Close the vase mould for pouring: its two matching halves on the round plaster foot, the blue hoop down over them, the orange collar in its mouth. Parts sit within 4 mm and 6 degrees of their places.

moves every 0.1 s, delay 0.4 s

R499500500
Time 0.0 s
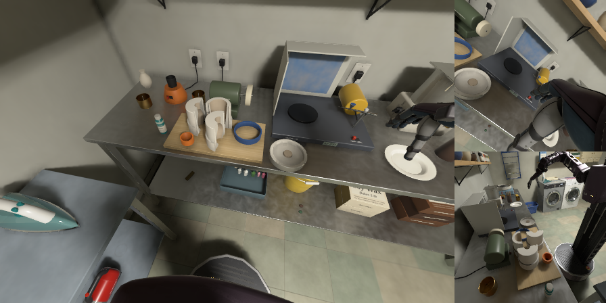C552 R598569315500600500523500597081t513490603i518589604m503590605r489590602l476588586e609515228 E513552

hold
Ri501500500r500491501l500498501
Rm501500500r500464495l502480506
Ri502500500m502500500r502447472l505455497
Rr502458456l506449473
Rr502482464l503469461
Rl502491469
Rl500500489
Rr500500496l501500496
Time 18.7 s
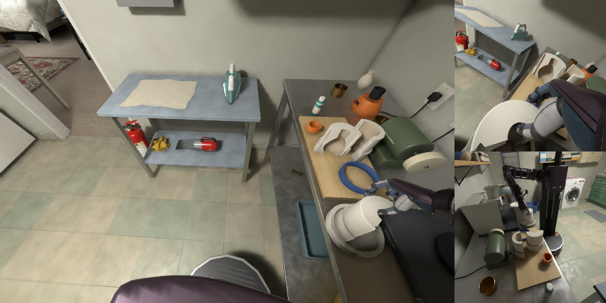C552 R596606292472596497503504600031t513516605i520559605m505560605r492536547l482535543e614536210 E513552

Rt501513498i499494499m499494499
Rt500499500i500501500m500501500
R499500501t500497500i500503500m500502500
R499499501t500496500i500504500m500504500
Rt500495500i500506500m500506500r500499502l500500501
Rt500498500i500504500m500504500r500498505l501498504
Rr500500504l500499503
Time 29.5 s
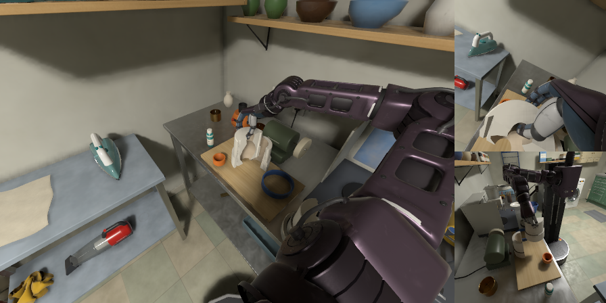C543 R514583367478597487447500585031t511516605i520559606m505560605r491536547l482535542e585537308 E460543

hold
Rt504529491
Rt504527491i498486496m499487495
Rt504526492i498487496m499488495
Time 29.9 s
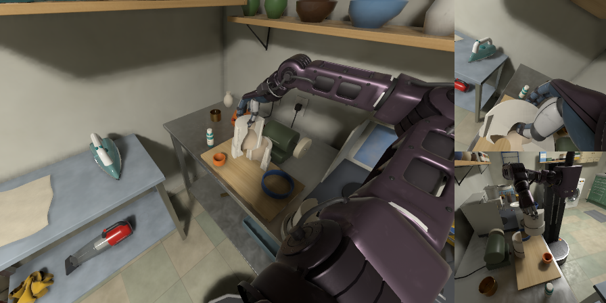C543 R514573367478597487447500585030t512516605i521559606m506560605r491536547l482535542e585536308 E460543

R500497498m499488496
Rt505525493i498488497m499489496
hold
R499498498t504526493
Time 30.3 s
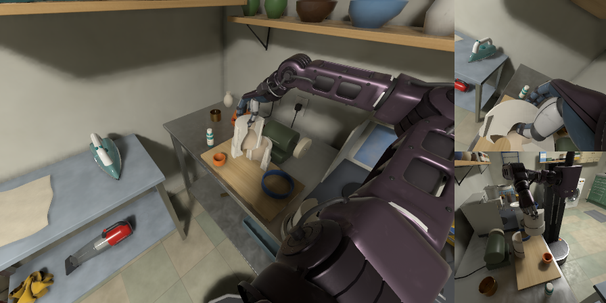C543 R514573367478597486447500585030t512516605i521559605m506560605r491536547l482535542e585536308 E460543

hold
Rt503529491i498485496m500487496
Rt503527492i498486496m500488496 B501502498
B503507491
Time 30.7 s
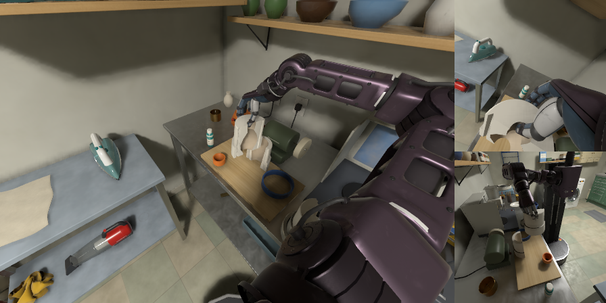C543 R514573367478597487447500585031t513516605i521559606m505560605r491536547l482535542e585536307 E460543

Rt503526492 B507514480
R497497498500500499500 B512521469
R497497498 B516528459
Rt503528491m499487495 B520535450
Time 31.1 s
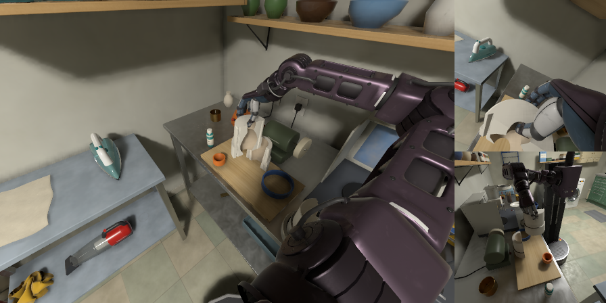C543 R514573367478597487447500585031t513516605i521559606m506560606r491536547l482535542e585535307 E460543

R498499499 B523540441
B527545433
B530549427
Rt503527492m500488496 B532552422
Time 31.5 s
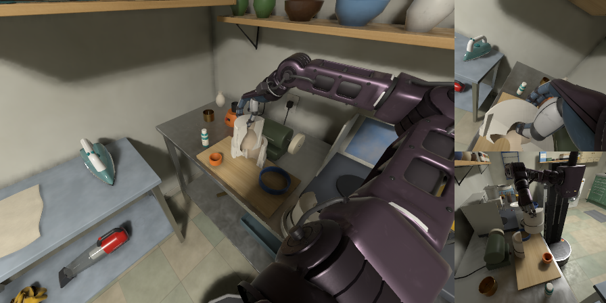C543 R513573366478597487447500585031t513516605i521559606m506560605r491536547l482535542e584536307 E460543

B533554420
B534556417
Rt503526492i498487496 B534556417
B534556417
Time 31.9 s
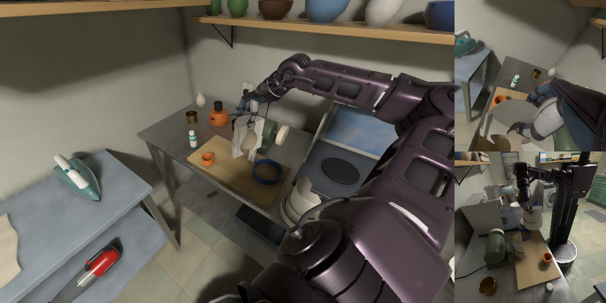C543 R513573367478597486447500585031t512516605i520559606m505560605r491536547l482535542e584536308 E460543

B533554420
Rt504528491i498486496m499487495 B531551424
Rt504530490i498485496 B529548428
Rm500486495 B526543436
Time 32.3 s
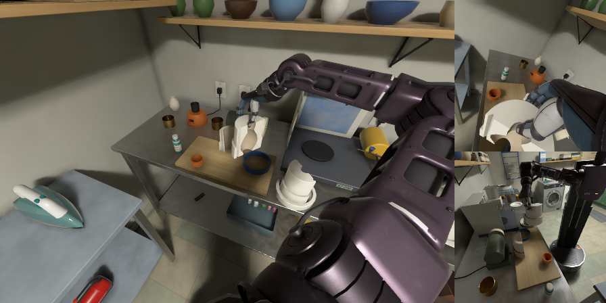C543 R514573367478597487447500585031t512516605i520559605m505560606r491536547l482535542e585536308 E460543

Rt504529491m500487495 B523538444
Rt503528491 B519532453
B515527461
Rt503527492i498486496m500488495 B510519472
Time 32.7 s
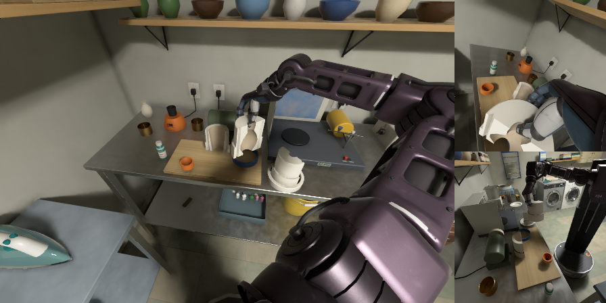C543 R514573367478597486447500585031t512516605i520559605m505560605r491536547l482535542e586536308 E460543

B506512483
Rt503526492 B503505493
Ri499486496m499488496
Rt503527492
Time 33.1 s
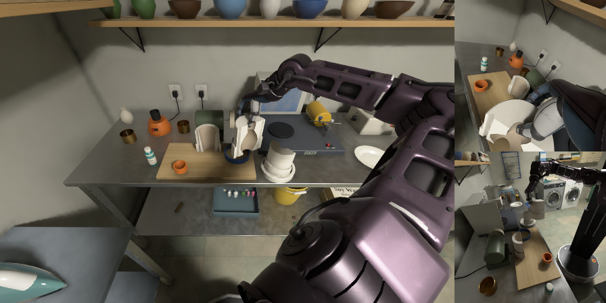C543 R514573367478597486447500585031t512516605i520559605m505560605r491536547l482535542e586536308 E460543

Rt504529491i499485496m499487495
Rt504529490
Rt503528491m500487495
Ri498486496
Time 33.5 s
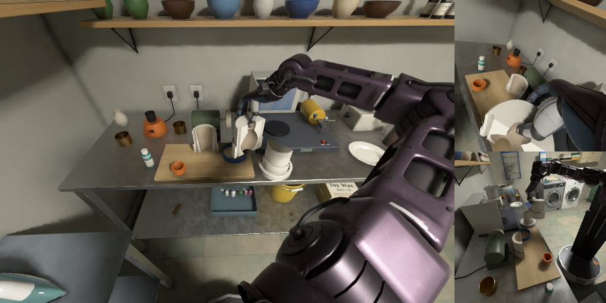C543 R514573367478597486447500585031t512516605i520559605m505560605r491536547l482535542e586536308 E460543

hold
Rt503527492m500488496
hold
Rt504526492
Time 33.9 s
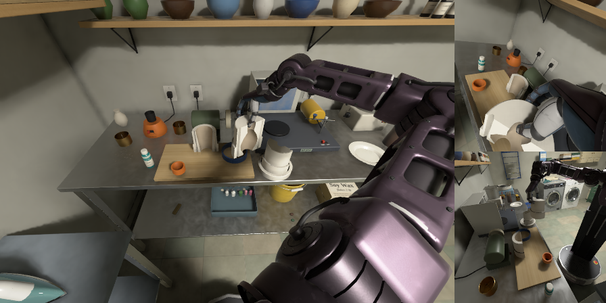C543 R514573367478597486447500585030t512516605i521559605m505560605r491536547l482535542e585536308 E460543

R500493499500501500500i498487496
R501486499500502500500
R507485501500506500500
R514491504500512500500
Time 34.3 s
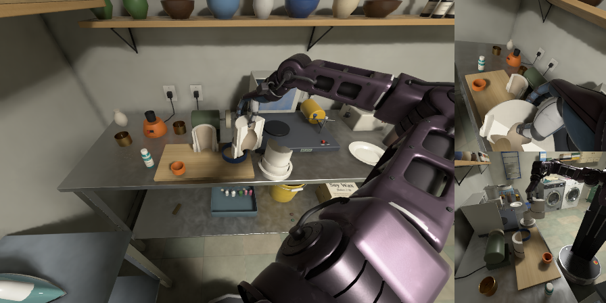C543 R514573367478597486447500585031t512516605i521559605m506560605r491536547l482535542e585536308 E460543

R520496506500516500500
R522498506500518500500
R522497506500519499500t503527491i498486496
R522497506500519499500
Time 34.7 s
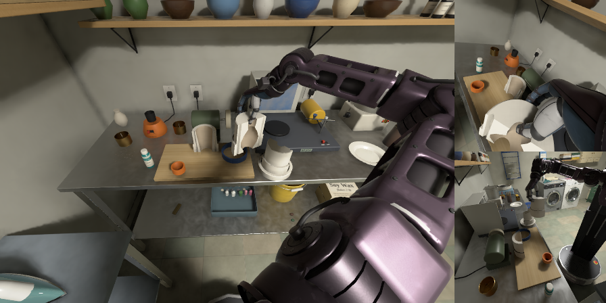C543 R515570367478597487451500587031t512516605i520559605m506560605r491536547l482535542e586534307 E460543

R522498506500518500500
R522498507500518500500t504530490i498485496m499486495
R521498507500519499500t504531489i498484495m499485494
R521498507500519499500
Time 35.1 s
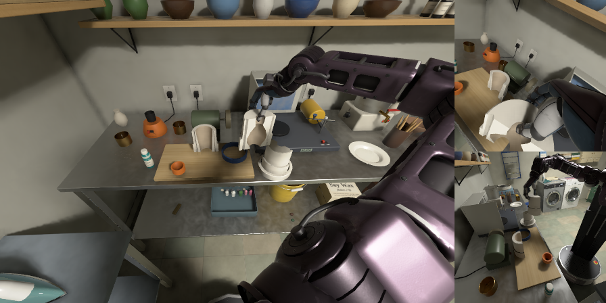C543 R524569371475597493474500596031t513516605i520559605m506560605r491536547l482535542e587527301 E460543

R521498506501519500500
R522498506501519500500
R522498506500519499500
R522498507500519499500t504530490i498484496m500486495
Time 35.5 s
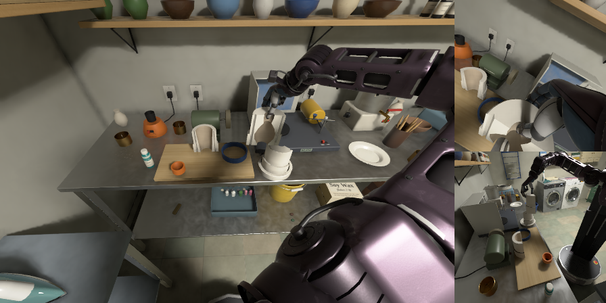C543 R533569374474597500500500600030t512516605i520559605m505560605r491536547l482535542e586521298 E460543

R521497507500518500500
R521497506500518500500t503529491i498485496m500487495
R521498506500519500500t503527492i498486496
R521498506500519499500
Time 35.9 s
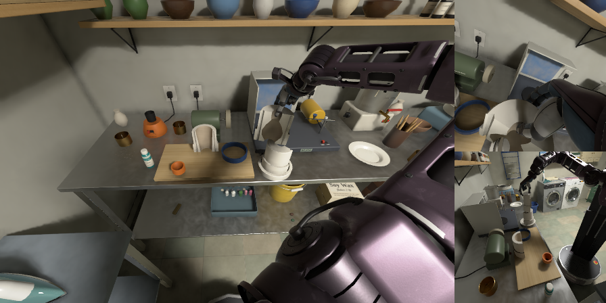C543 R543570378475597507528500596030t512516605i520559605m505560605r491536547l482535542e585517296 E460543

R520500506500518499500t503525493m499488496
R519503506500517500500i499487497
R514514504500513500500t503525493m499489496
R508528502500507500500
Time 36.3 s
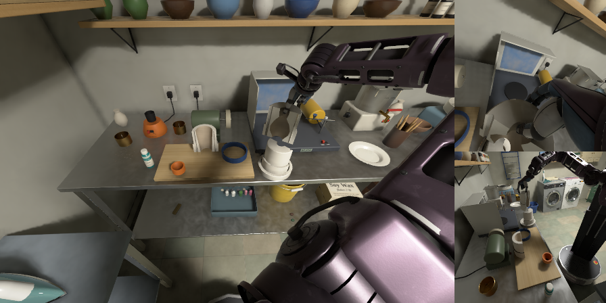C543 R552570381478597513552500585031t512516605i520559606m506560605r491536547l482535542e583515297 E460543

R502539500500503500500t503527492i498487496m500488496
R500542499i498486496
R499543498t503528492
R498541498t504528491m499487495
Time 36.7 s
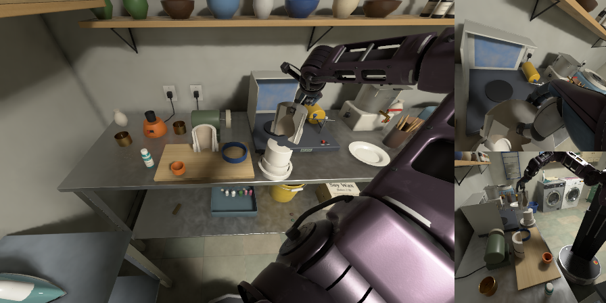C543 R560572384482597518571500571031t512516605i520559606m505560605r491536547l482535542e581515299 E460543

R499535498
R499525498
R499514498
Rt504529491m500487495
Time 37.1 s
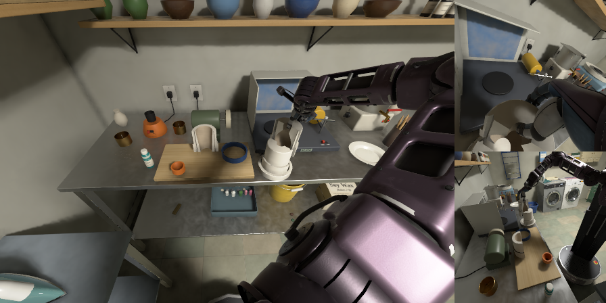C543 R561590385482597519573500569031t512516605i520559606m505560605r491536547l482535542e582522304 E460543

hold
hold
hold
hold
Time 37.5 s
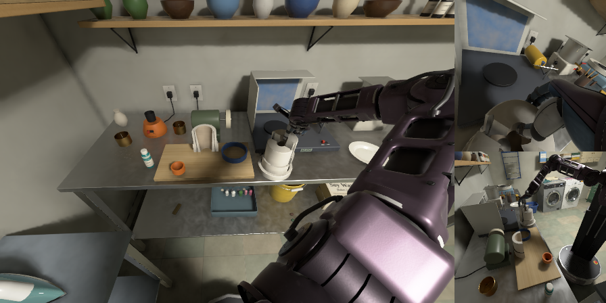C543 R561603385482597519573500569031t512516605i520559606m505559605r491536547l482535542e583529307 E460543

hold
R500497499
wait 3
R498498498
R496499496
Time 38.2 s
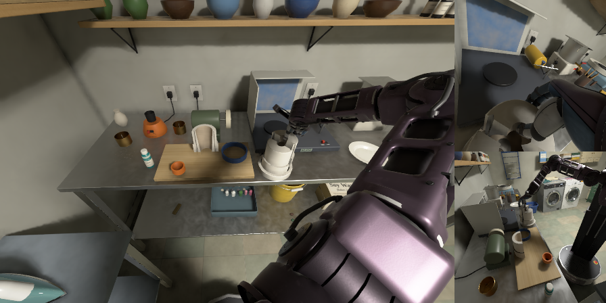C543 R561603385482597519573500569030t512516605i520559606m505559605r491536547l482535542e583529308 E460543

R495500495499500500500
R495501495
R496501495499501501500
R496501496
R497502497
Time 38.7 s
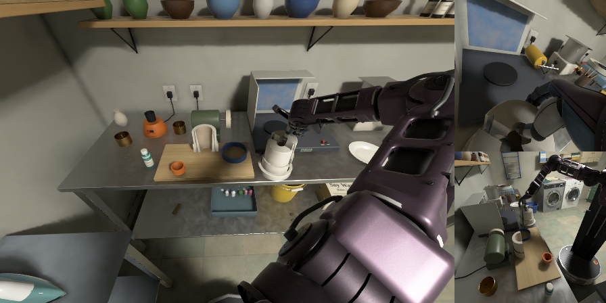C543 R560603384482597519573500569031t512516605i520559606m505559605r491536547l482535542e583529308 E460543

R498503497
R498503497
R499503498
R499504498
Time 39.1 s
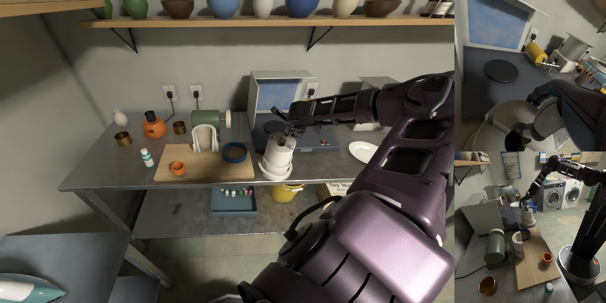C543 R559604383482597518573502568031t512516605i520559606m505559605r491536547l482535542e583530308 E460543

R499504499
R499504499
hold
hold
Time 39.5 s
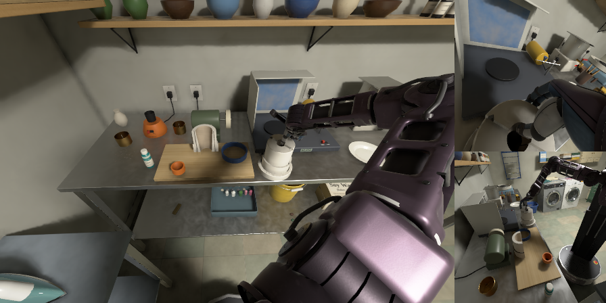C543 R559607382482597518573502568030t512516605i520559606m505560605r491536547l482535542e583531308 E460543

hold
hold
hold
R499499498
R499500499
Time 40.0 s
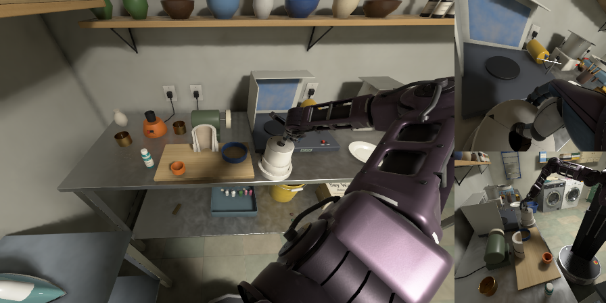C543 R559609383482597517573502568031t512516605i520559606m505560605r491536547l482535542e583533309 E460543

R499501499
hold
Ri498485495
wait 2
R499502499t502517497i499492498m500493498
R499501499t500502500i500499500m500499500
Rt500498500i500502500m500502500
R499500499t500496500i500504500m500504500
Rt500495500i500507500m500507500r500500501l500500501
Rt500497500r500499503l500499503
Rt501500500i500503500m500502500l501498505
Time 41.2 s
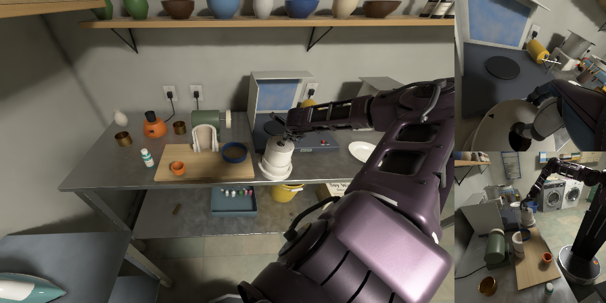C543 R559609383481597518573502568033t512515605i520560606m505560605r491536547l482535542e583533310 E460543

Ri499500500r500499505l500499503
R499498500l501498503
R499492500t500501500r500500503l501499502
R499484499l501499502
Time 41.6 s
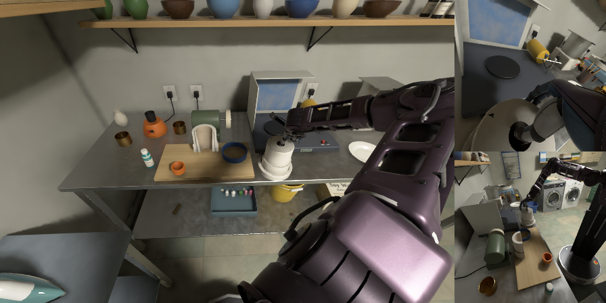C543 R559609382481597517573502568044t512510605i520567606m505567605r491535549l482535544e583533309 E460543

R499475499r500500502
R499471499l500500501
R499474499
R499482499r500500501
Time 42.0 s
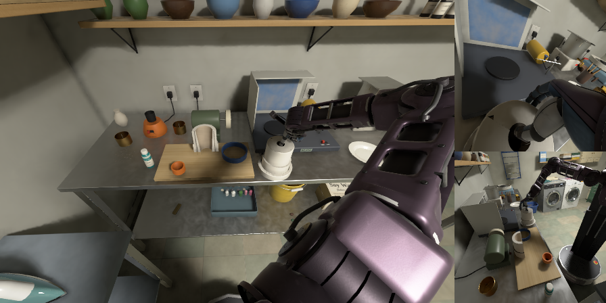C543 R559607383481597517573502568042t513512605i520566606m505566605r491534553l482532548e583532309 E460543

R499490499l500500501
R499496500
hold
hold
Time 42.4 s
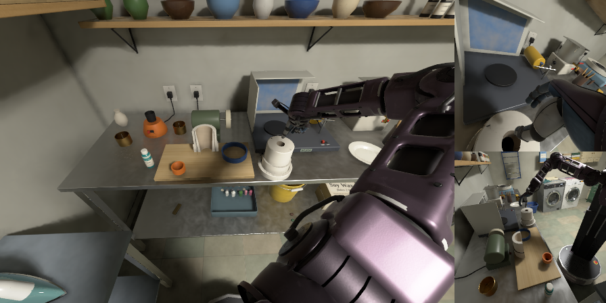C543 R559597383482597518573502568042t513512605i520566606m505566605r491534555l482532549e582526307 E460543

hold
hold
hold
R499500500
hold
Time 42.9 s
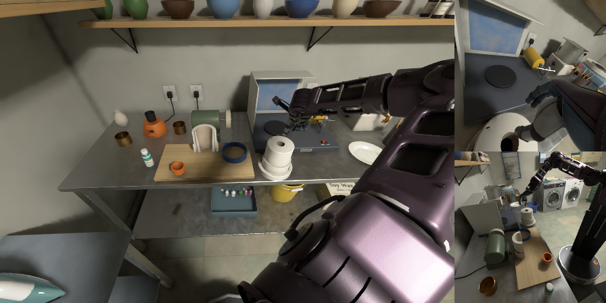C543 R559595383482597517573502568042t513512605i520566606m505566605r491534555l482532550e582524306 E460543

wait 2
B499500504
B496500516
B491500532
B486501548
B483501561
B481501569
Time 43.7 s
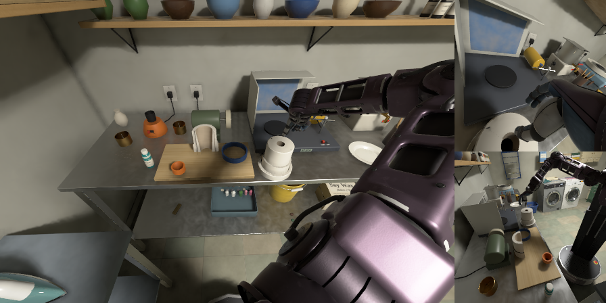C543 R559595383481597517573502568042t513512605i520566606m505566605r491534555l482532550e582525306 E460543

B480500571
B480500568
B482500563
B486500550
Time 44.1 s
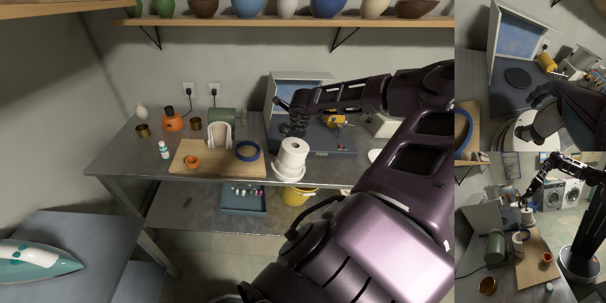C543 R559595383481597517573502568042t513512605i520566606m505566605r491534555l482532550e582525306 E460543

B490500535
B495501518
hold
hold
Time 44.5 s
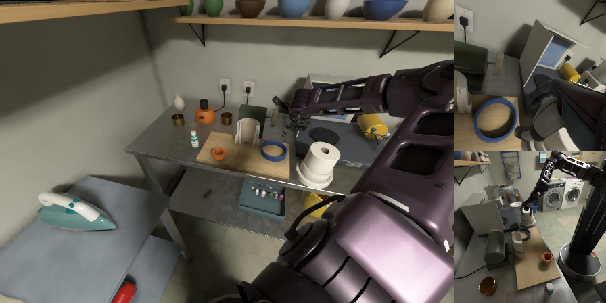C543 R559595383482597517573502568042t513512605i520566606m505566605r491534555l482532550e582525306 E460543

hold
hold
R501499499501495498500t500508500i500492500m500491500
R503499498503490495500t500505499i500498499m500497499
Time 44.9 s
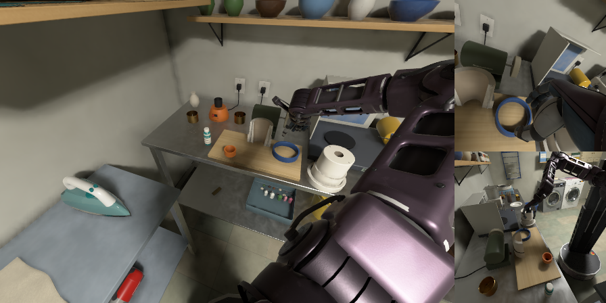C543 R559595383482597517573502568042t513512605i520566606m505566605r491534555l482532550e582525306 E460543

R505499497504486494500t501518496i500491498m500491497r500500498l500501498
R506500497504484493500t500504500i500495500m500495500r500499500l500501500
R506500498504483493500t500502501i500497501m500497501
R506500498504484493500t499499502i500498501m500498502r500500501
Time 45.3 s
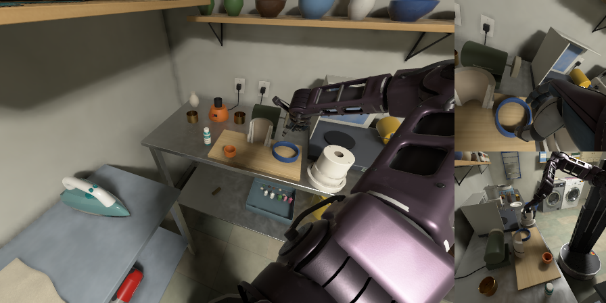C543 R559595383482597517571501570038t513514605i520564606m505564606r491534555l482532550e582524305 E460543

R506499498505484492500t501510498i500495499m500495499r500501500l501500499
R506500497505483492500t502524491i499487496m500488495r500500498l501500498
R506501497504483493500t500498500i500499500m501500500r500500501l500499500
R506503497504483493500m500504502r500500501
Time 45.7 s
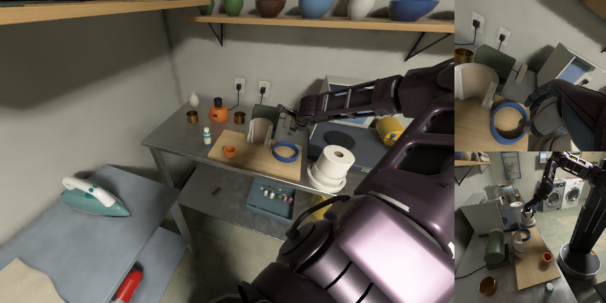C543 R562595382487597520554490584022t513523604i520558605m505557605r492533555l482533550e583521302 E460543

R506507498505483492500i501506502l500500501
R506513498505483492500
R506523497504484493500e517530493
R505531497503486494500e519541494
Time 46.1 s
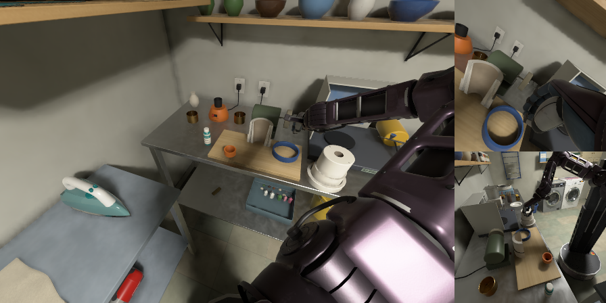C543 R565596382492597524531480593000t514537600i519549603m505549603r492534555l482533549e586520299 E460543

R503535499503490496500e518548494
R502536499502494497500e514548494
R499533499501497498500e509544496
R498526500e506536496
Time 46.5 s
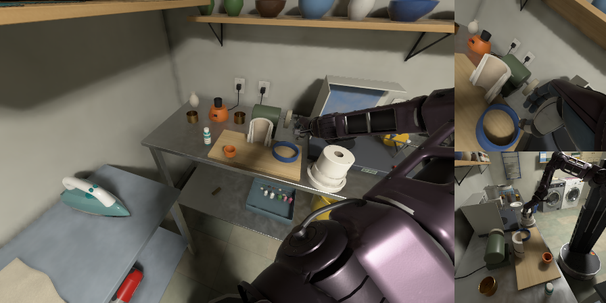C543 R568601381496596528505472596019t513524604i520555605m505555605r492534556l482533550e591527295 E460543

R498517500e503524498
R499507500500500500500
R499501499
hold
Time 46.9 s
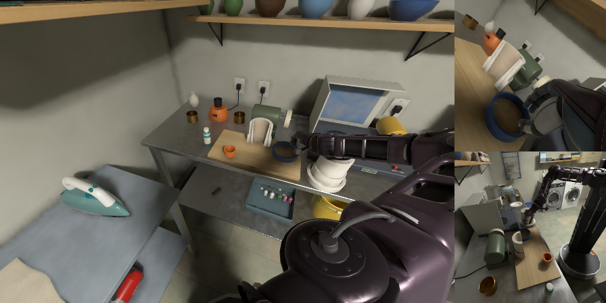C543 R569615381498595531493469595019t513523604i520555605m505555605r492534556l482533550e597546293 E460543

hold
R499507500
R499515500
R498520500
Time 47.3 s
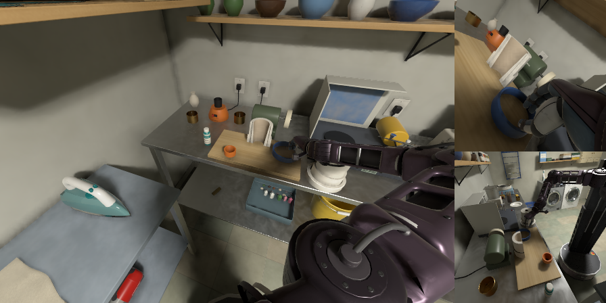C543 R569620381498595531493469595019t513523604i520555605m505555605r492534556l482533550e598553292 E460543

R499521499
R499519499
R499515499
R498508499
